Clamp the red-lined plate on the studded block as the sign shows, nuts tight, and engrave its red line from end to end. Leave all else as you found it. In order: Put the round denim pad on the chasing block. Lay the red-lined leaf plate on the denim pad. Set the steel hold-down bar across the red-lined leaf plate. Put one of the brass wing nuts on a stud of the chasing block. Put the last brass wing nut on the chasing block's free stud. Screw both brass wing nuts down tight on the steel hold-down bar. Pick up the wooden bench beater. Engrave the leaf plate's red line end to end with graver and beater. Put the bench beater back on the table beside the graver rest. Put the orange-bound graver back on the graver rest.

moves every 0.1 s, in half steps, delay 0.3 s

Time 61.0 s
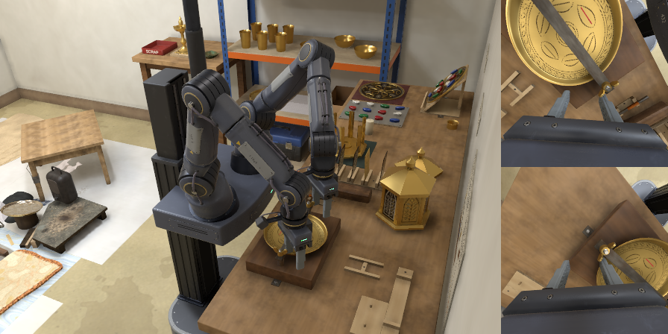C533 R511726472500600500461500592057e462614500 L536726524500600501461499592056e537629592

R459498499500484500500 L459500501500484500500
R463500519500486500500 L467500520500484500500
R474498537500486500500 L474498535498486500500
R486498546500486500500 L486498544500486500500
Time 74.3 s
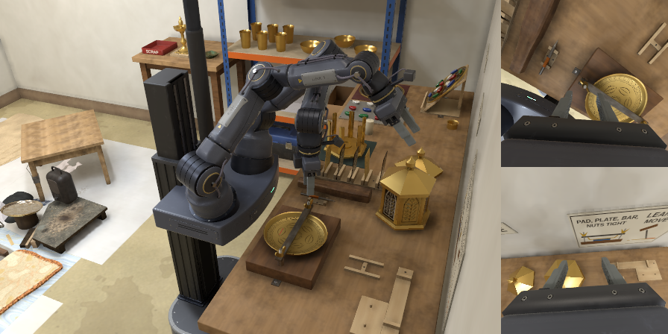C533 R595659515558577474459500409064e497636570 L527711533500600500508500400046e548634605

hold
B497499500
B489497500
B477494500
B464491500
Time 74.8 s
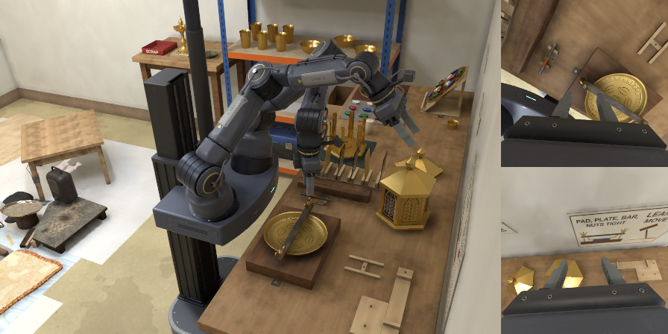C533 R595659515558577474459500409064e496636570 L527711533500600500508500400046e547634605

B454489500
B446487500
B439485500
B437484500
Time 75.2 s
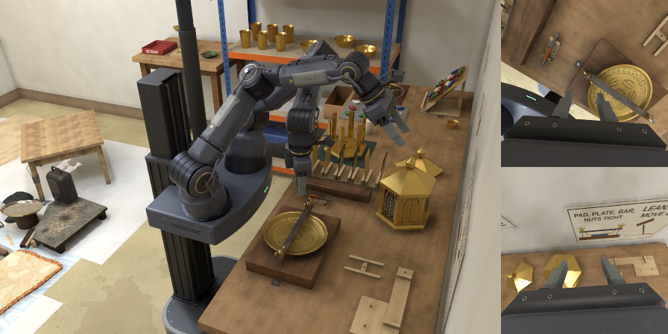C533 R583659517558577474458500409064e482636573 L515710535500600500508500400046e534633608

B435484500
B438484500
B441485500
B450487500
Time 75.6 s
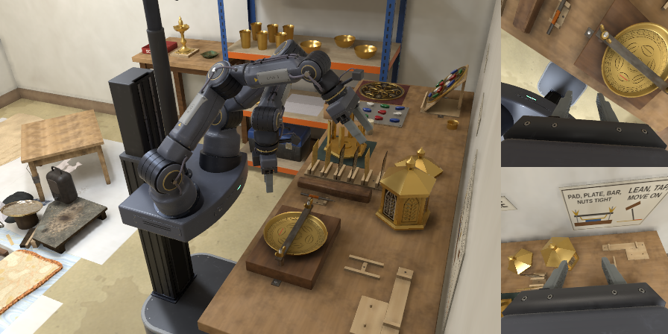C533 R557659522558577474459500409064e456636578 L489710540500600500508500400046e507633613

B457490500
B469492500
B481495500
hold
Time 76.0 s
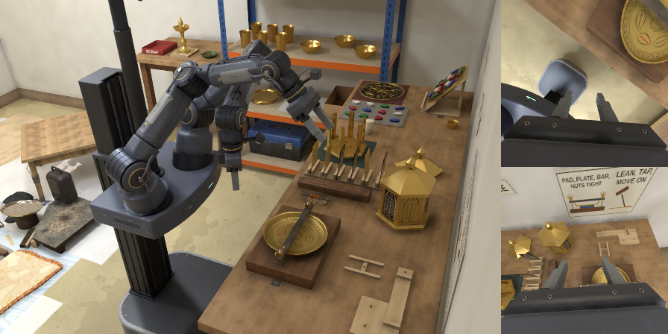C533 R534659527558577474459500409064e434636582 L466710544500600500508500400046e485634617

hold
hold
hold
R494496501
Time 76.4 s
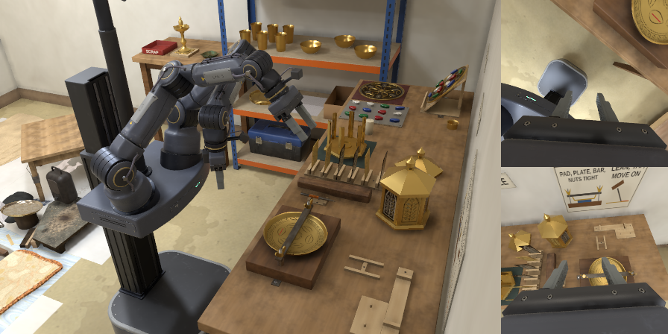C533 R527659528558577474459500409064e429636583 L459711546500600500508500400046e480634618

hold
hold
R499500504491490504500 L511498517500500498500
R500502508482476508500 L525496536501500494497
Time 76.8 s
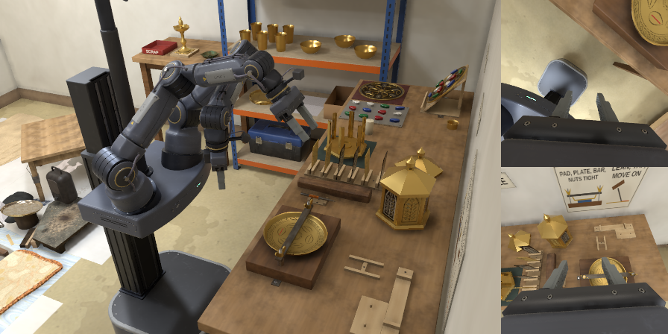C533 R527659528558577474459500409064e429636583 L459711546500600500508500400046e480634618

R504506517468458514500 L542494562500500490500
R508508520457442519500 L558494582501500486500
R511510527445428525500 L573492600501500484500
R511512527439420528500e498498502 L581490610502500482497e464472609
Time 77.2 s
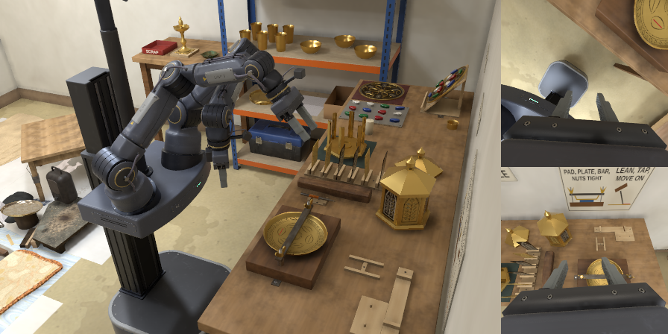C533 R528660529558577473469490405064e428635583 L463710551503600501508500400046e480631626

R510514529439418528500e498500502 L578490611502500482500e452472606
R511514527438418530500 L580490613502500480500e436470599
R511514527438418530500 L580490613502500480500
R511516527438418530500 L580490611502500480496
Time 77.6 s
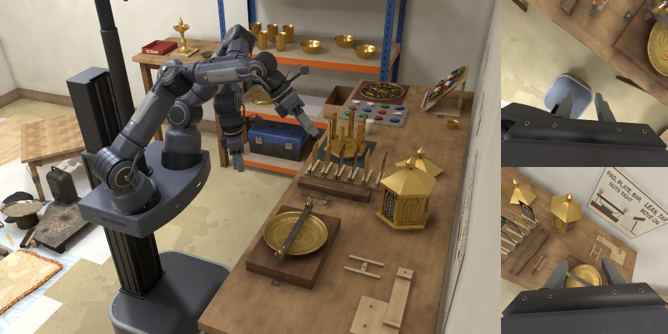C533 R530662534559577473524452416064e427635584 L478709572514599501508500400040e472625648

R509518526439418528500 L581488610502498482500
R509518524439418528500 L582488614502498480500
R508514522448430524500 L580488613502500480500
R506512518457444519500 L578488611502500482496
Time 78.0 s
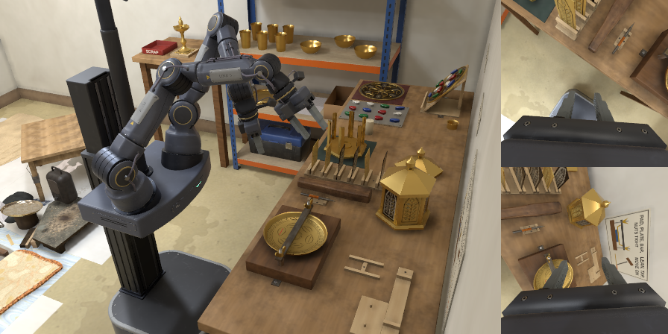C533 R533666540558577473572436473064e426633583 L496707596528596502508500400036e453618663

R505510513466456515500e504504501 L582488614502500480500
R502508509477470511500e503506503 L579488609502500480500
R501506506482476508500 L574488602502500482500
R502506509482474508500 L565490590501500484500
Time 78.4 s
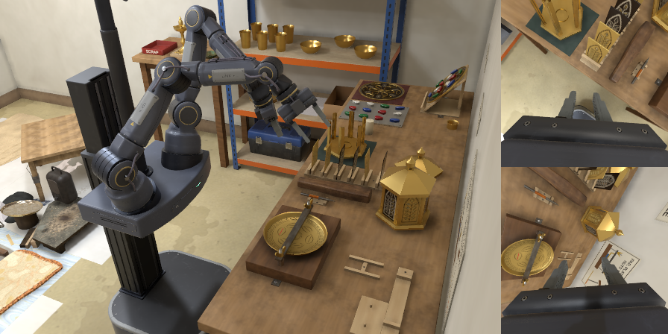C533 R535669545558577473580450532064e426633582 L513705620540592503509500400032e437613664

R503512513470460514500 L547492565503500488500
R506518518457442521500 L530492543502500492497
R509522524445428525500 L514494521501500496497
R511526527441420528500
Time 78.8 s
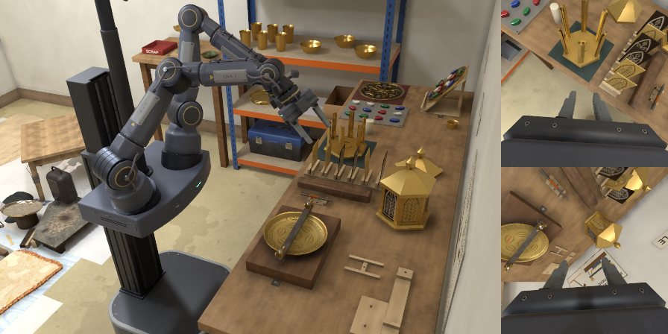C533 R537671547559577473575462555064e426633582 L527703641551586504508500400032e436612664

R509528526439418528500e507504497 L498498500
R509528524441422526500
R509528524445428525500
R508524518455442521500
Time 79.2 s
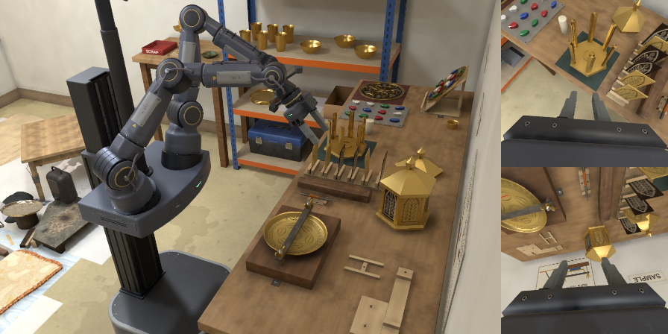C533 R539677552558577474538503593064e427633581 L531703645553585505508500400029e436612664

R503516513468458516500
R500512510477470509500
R501508506482474508500
R502510509479474510500
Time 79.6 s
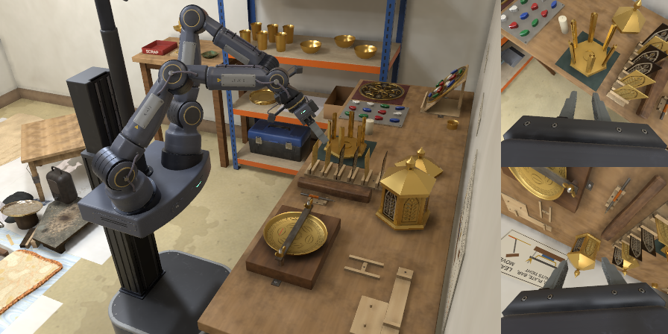C533 R541682557558577473489540591064e429634580 L531703645552585505508500400029e436612664

R504518511468460514500
R506528520457442519500
R509534524445428525500e515512497
R511538527441422528500e517516498
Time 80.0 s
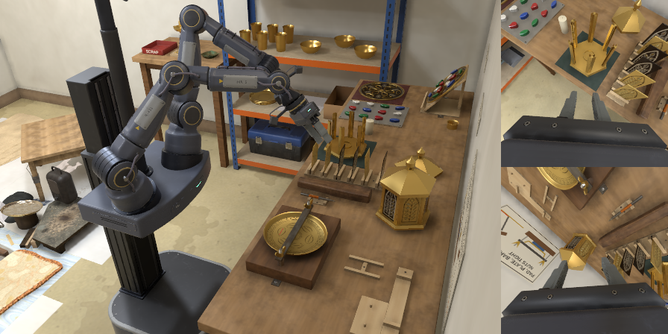C533 R542685559558577473468552579064e430634579 L531703645552585505508500400029e436612664

R511542527438418530500e519516496
R511542525439418528500e520516494
R511544527436416529500e520518494
R511542527438418530500e522522494
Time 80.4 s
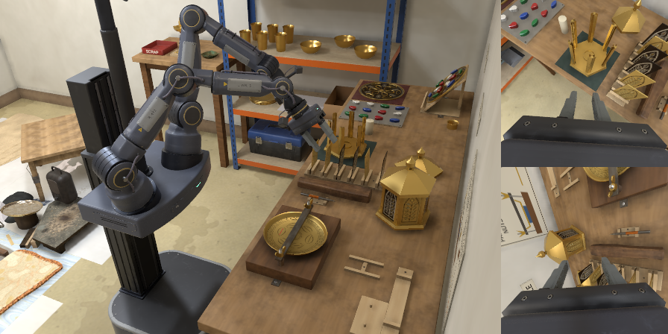C533 R545693564558577473428564526064e433637578 L531703645552585505508500400029e436612664

R511544527438416530500
R511546527439418528500
R509544524445428525500
R508546522453438520500
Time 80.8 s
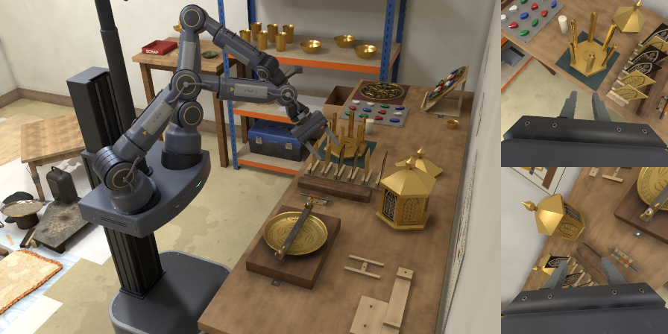C533 R547702570558577473422542453064e437641577 L531703645552585505508500400029e436612664

R503554513468458514500
R499566504484478507500
R498568502495492503500
R498566500
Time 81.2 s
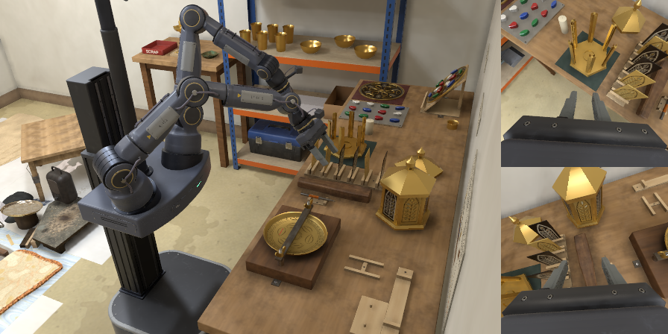C533 R550712575559576473453505412064e442646577 L531703645552585505508500400029e436612664

R498562500
R498552498e507530514
R497528497
R496508499
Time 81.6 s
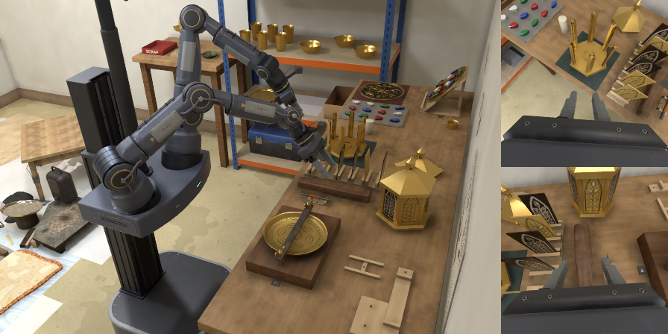C533 R550727575558577473459500409064e445653579 L531703645552585505508500400029e436612664

hold
R498498500
hold
hold
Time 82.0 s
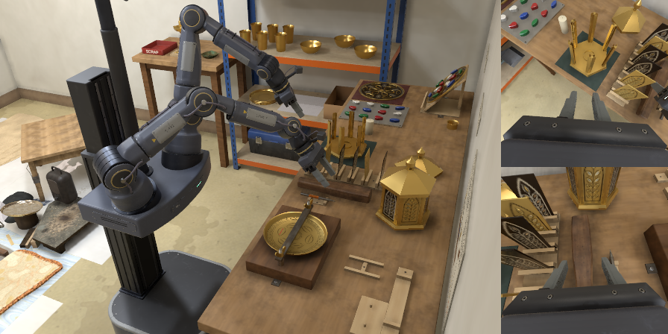C533 R550733575558577473458500409064e445655580 L531703645552585505508500400029e436612664

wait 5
R498512500 L497496497
R498528500
R498538500
R498538500
R498534500500498500500
R496528499
